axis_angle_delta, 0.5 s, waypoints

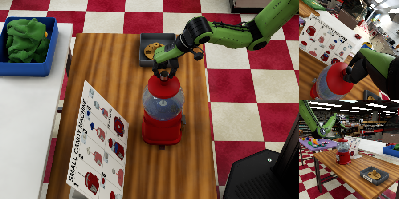R 516 -280 325, 0 0 -100, 89 -46 0, 15, tips 15 26 125, 16 67 125, 6 44 69, -10 42 61. Base. Camera 991 616 1406, -27 -58 -77, -91 41 1

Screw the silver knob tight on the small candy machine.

position: 0.0 0.1 0.1; rotation: 0.50 0.67 -0.55 0.1; gripper: 1.8; thumb: -1.1 -0.1 -0.1; index: 1.1 0.2 0.0; middle: 0.0 0.0 -0.1; ring: 0.0 0.0 0.0
base: 0.0 0.0 0.0
